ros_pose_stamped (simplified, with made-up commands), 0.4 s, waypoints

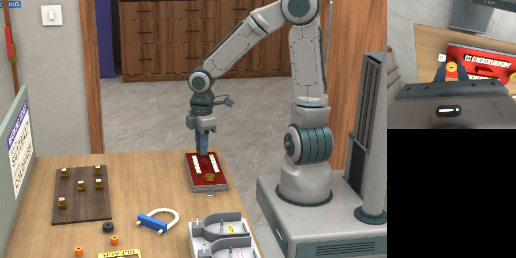R 338 -156 45, 0 0 -100, -25 97 0, 25. Base. Camera 578 1313 737, -13 -91 -39, -99 14 0
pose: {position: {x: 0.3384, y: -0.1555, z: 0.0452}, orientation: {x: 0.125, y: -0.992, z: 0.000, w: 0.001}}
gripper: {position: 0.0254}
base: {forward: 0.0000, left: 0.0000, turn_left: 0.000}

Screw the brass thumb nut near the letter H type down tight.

pose: {position: {x: 0.3392, y: -0.1566, z: 0.0451}, orientation: {x: 0.125, y: -0.992, z: 0.001, w: 0.001}}
gripper: {position: 0.0404}
